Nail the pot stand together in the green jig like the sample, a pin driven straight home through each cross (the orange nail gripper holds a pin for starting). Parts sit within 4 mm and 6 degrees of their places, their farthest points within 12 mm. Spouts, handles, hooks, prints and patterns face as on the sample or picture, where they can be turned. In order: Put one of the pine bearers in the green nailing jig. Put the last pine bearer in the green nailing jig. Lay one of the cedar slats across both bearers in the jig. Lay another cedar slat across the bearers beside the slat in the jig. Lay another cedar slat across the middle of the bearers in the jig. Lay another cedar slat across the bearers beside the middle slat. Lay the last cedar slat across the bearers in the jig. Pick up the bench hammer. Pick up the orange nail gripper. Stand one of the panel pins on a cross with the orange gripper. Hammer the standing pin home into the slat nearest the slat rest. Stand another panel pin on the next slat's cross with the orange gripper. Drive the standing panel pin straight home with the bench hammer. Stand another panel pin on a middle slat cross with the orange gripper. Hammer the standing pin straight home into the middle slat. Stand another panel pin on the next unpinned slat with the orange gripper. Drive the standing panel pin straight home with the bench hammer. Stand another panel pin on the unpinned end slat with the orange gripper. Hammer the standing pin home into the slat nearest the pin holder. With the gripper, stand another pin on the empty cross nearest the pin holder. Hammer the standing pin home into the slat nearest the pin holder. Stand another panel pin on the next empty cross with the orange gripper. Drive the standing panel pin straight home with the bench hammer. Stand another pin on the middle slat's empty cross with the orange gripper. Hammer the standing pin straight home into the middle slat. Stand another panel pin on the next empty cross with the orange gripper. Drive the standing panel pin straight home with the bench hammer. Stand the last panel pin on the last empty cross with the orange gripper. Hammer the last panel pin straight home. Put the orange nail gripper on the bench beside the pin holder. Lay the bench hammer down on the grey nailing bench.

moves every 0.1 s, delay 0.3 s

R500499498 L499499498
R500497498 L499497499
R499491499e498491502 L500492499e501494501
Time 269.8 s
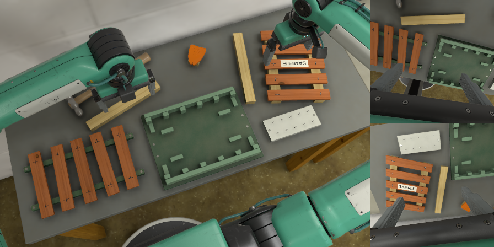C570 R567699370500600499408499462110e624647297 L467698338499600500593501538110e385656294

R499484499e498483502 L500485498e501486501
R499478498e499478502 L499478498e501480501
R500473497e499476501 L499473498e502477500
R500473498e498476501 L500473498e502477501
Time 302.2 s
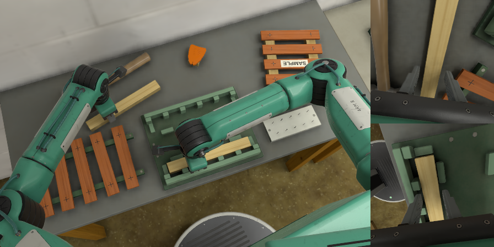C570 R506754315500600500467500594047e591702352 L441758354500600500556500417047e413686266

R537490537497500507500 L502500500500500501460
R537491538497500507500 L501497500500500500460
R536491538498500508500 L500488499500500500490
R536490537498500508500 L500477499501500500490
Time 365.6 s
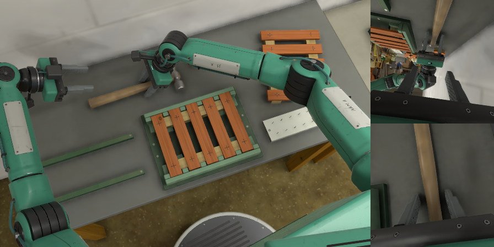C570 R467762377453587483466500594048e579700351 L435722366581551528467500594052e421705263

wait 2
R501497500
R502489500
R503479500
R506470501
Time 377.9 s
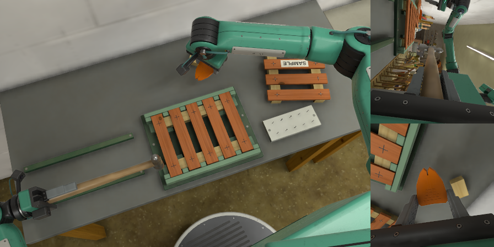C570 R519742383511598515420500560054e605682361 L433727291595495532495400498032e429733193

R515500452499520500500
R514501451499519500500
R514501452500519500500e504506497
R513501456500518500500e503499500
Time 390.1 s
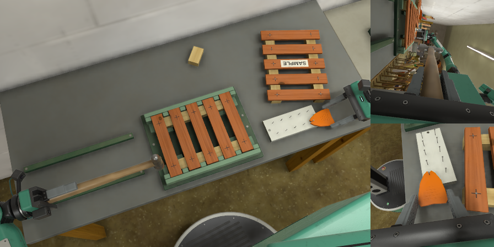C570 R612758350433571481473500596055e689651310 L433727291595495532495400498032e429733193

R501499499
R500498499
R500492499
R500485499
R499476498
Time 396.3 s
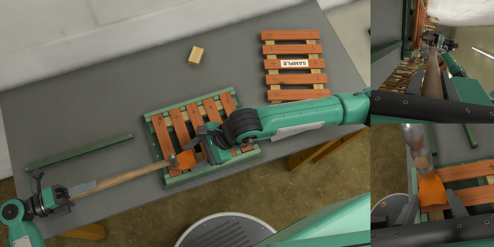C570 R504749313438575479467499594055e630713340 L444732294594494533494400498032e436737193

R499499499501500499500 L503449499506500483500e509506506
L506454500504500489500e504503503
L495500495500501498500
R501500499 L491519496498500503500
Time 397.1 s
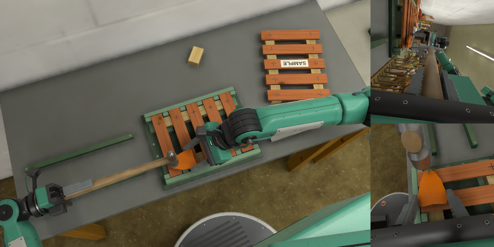C570 R504749313438576479467499594055e629713340 L443727293594495532495400498032e433736192

hold
hold
L509478502503500492500
L516458505506500485500
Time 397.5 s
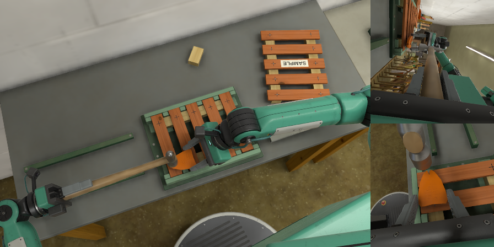C570 R503749313439577479467499594055e629713340 L443727293594494533494400498032e434736192

L518448505507500482500
L514465503504500488500
L495545498495500513500
L480608492489501531500
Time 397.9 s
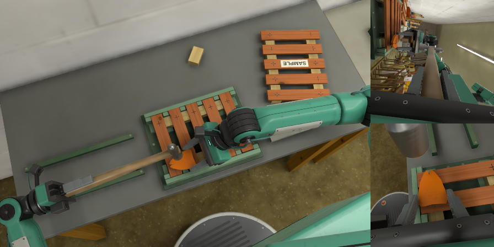C570 R503749313439577479467499594055e629713340 L446717294593481532482402493032e436738193

L493526496497501506500
L515417504510500473500e516512510
R502500499500500500500 L508471501503500495500
L487573492493501521500
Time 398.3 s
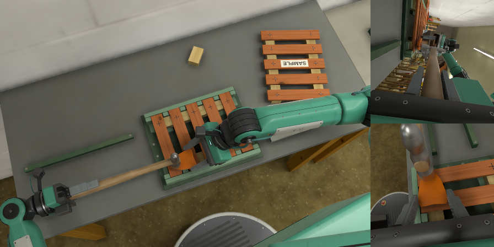C570 R504749313439577479467499594055e629713340 L443735293595499532499400499032e434736192

R500500499500500499500 L488542494495500512500
L502449500506500483500
L505454501504500489500
R500500499501501500500 L494500495501501498500
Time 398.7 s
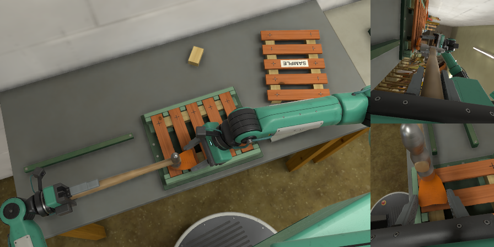C570 R504749313439577479467499594055e629714340 L443735293595501532501400499033e434736192

R499500499 L491519495498500503500
L496506497
hold
hold
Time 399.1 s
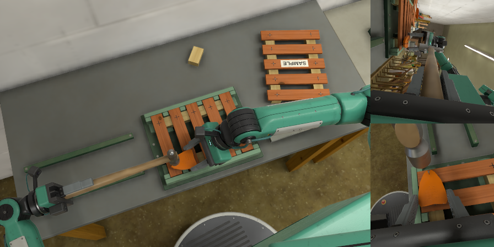C570 R504749313440578480467499595055e628713340 L443727293595493532494400497032e434737193

hold
hold
L509477502503500492500
L518456505506500486500
L520448505507500482500
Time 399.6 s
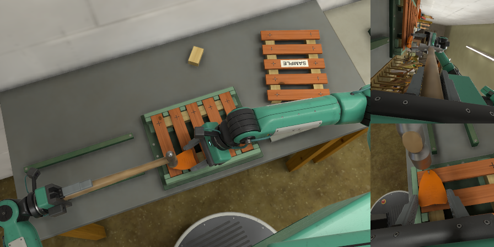C570 R504749313441578480467499595055e628713341 L443728293594494532494400498032e434736192

L514465503504500487500
L495546498495500513500
L479609492489500532500
L493528496497500507500e494496498
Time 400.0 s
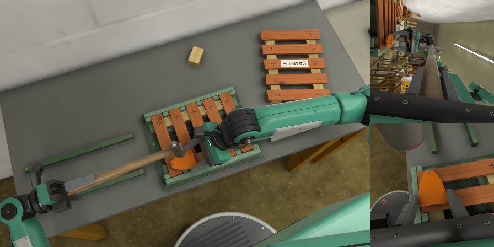C570 R504749313441578480467499595055e628713341 L449711295592475532477403491032e439740194

L515415504510500473500e516511511
R500499499500500500500 L507472501503501494500e501502503
L485575492493501521500
R498500499 L487543493495500512500
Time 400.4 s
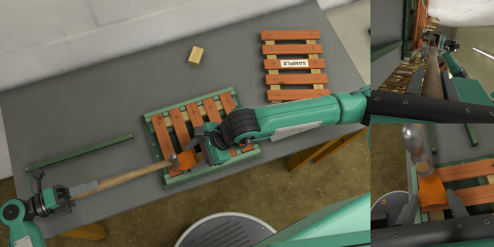C570 R504749313441578480467499595055e628713341 L445732294594495533495400498032e436738192

L502449499506500482500
R500499499500500500500 L506452500504500488500
L494501496500501499500
R499500499 L490520495499500504500
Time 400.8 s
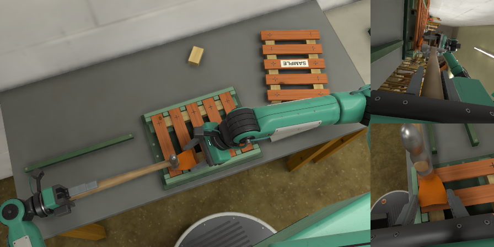C570 R504749313441578480467500594055e628713341 L444734293594497533498400499032e435737192

hold
L501498499
hold
hold
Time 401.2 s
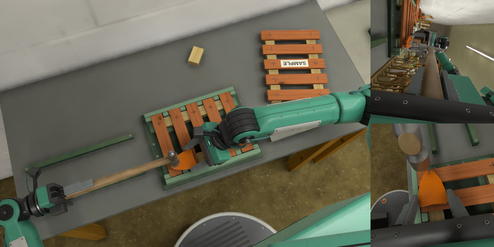C570 R504749313442579480467500594055e627713341 L443727293595495532495400498032e434737192

hold
L507479502503500491500
L514460505505500485500
L517451505506500482500
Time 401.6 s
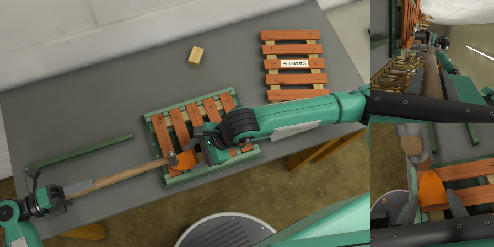C570 R504749313442579480467500594055e627713341 L443727293594494533494400497032e435737192

L512467503504500488500
L495546498496500513500
L479609493489501532500
L493527496497500507500
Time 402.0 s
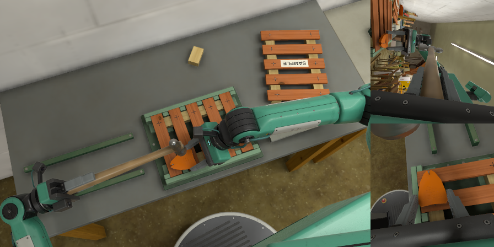C570 R504749313442579480467500594055e627713341 L448712295592475532477403491032e439740194

R499500499 L515417503510500473500e517511509
L507475501502500495500
R500501499 L486577492492501521500
L493523497497500506500
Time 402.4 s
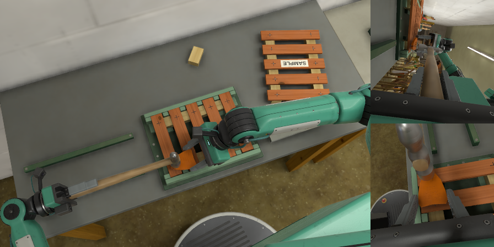C570 R504749313442579480467500594055e627713341 L446727295594490533491400496032e437738193

R499500499 L513417503510500474500
L508475501503500495500
R500500499 L486577492492501521500
R498501499 L493524497497500506500
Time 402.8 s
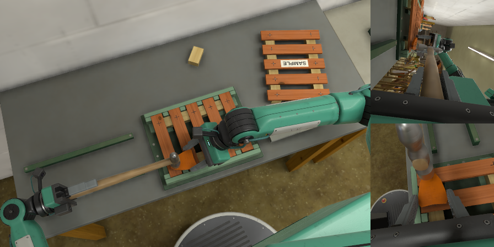C570 R504749313442579480467500594055e627713341 L446727295594491533491400497032e436738193

L513417503510500474500e516511510
R499500499 L507476501503500495500e501501501
R499500499501500501500 L487575492492501520500
R498501499 L494523497497500505500
